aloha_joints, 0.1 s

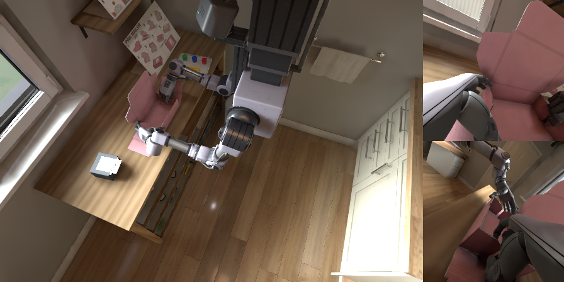R joints 25 0 80 46 -91 -77, 552 -134 35, 11 16 -98, 12 98 17, 15, tips 16 25 109, 23 68 109, 5 44 75, -11 40 66, -27 38 59. L joints 9 -5 92 42 -56 17, 565 75 62, 8 -84 -54, -99 -11 2, 96, tips 15 26 117, 27 -118 117, 5 -123 116, -17 -120 113, -43 -114 94. Torso joints 659. Base. Camera -33 661 1286, 17 -43 -88, -94 -33 -2
[0.165, -0.089, 1.613, 0.725, -0.982, 0.296, 1.00, 0.015, 0.026, 0.117, 0.027, -0.118, 0.117, 0.005, -0.123, 0.116, -0.017, -0.120, 0.113, -0.043, -0.114, 0.094, 0.441, 0.007, 1.389, 0.805, -1.590, -1.351, 0.16, 0.016, 0.025, 0.109, 0.023, 0.068, 0.109, 0.005, 0.044, 0.075, -0.011, 0.040, 0.066, -0.027, 0.038, 0.059, 0.659, 0.000, 0.000, 0.000]

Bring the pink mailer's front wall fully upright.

[0.166, -0.088, 1.592, 0.727, -0.994, 0.301, 1.00, 0.011, 0.025, 0.117, 0.027, -0.111, 0.119, 0.005, -0.118, 0.117, -0.018, -0.120, 0.113, -0.043, -0.114, 0.094, 0.442, 0.017, 1.453, 0.822, -1.635, -1.304, 0.16, 0.016, 0.026, 0.109, 0.023, 0.068, 0.109, 0.005, 0.044, 0.076, -0.011, 0.040, 0.066, -0.027, 0.038, 0.059, 0.658, 0.000, 0.000, 0.000]
